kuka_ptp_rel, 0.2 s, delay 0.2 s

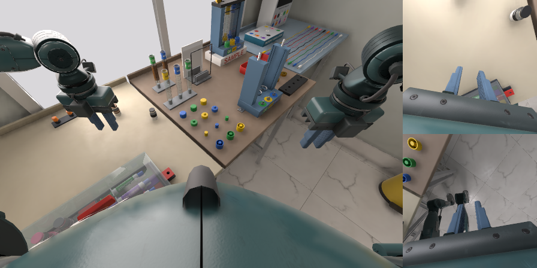R joints 84 71 -75 132 -85 98 61, 328 -264 996, 0 0 -100, 2 -100 0, 22. L joints 117 58 -124 114 100 -76 47, 413 273 959, -1 0 -100, -5 -100 0, 32. Torso joints 393. Base. Head 0 52. Camera 104 0 1314, 62 0 -79, 0 -100 0

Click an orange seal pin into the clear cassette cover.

R: PTP_REL {A1 -0.01, A2 0.05, A3 0.00, A4 0.00, A5 0.00, A6 -0.02, A7 -0.05}
L: PTP_REL {A1 -2.97, A2 0.12, A3 0.83, A4 -10.14, A5 1.13, A6 -0.16, A7 -9.94}
